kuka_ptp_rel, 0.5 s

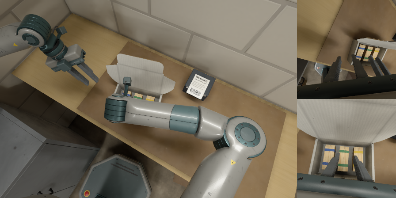R joints 87 22 -92 125 -121 93 -81, 558 -26 105, 45 3 -89, 5 -100 -1, 48. L joints 82 49 -70 113 -81 87 -86, 550 180 178, -1 -34 -94, 49 -82 29, 37. Torso joints 756. Base. Camera 354 -175 764, 33 15 -93, 37 -93 -1

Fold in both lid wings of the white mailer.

R: PTP_REL {A1 1.20, A2 12.67, A3 10.72, A4 -14.95, A5 26.49, A6 4.08, A7 12.90}
R: GRIP(34.0)
L: PTP_REL {A1 5.08, A2 -8.96, A3 -2.83, A4 -20.81, A5 6.78, A6 6.13, A7 36.13}
